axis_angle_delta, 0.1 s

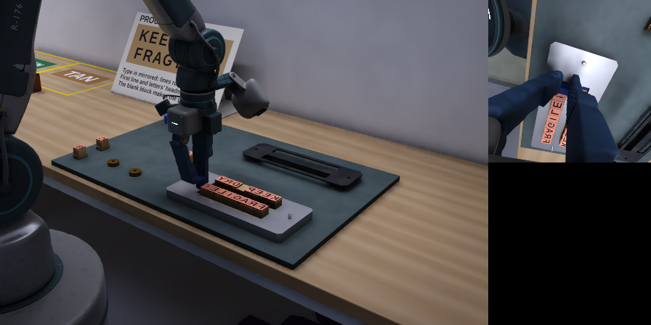R 425 -20 56, -1 0 -100, 100 4 -1, 12. Base. Camera -260 -699 523, 70 58 -41, 64 -77 1

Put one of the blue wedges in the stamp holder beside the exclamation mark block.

position: 0.1 -0.3 -0.7; gripper: 0.0
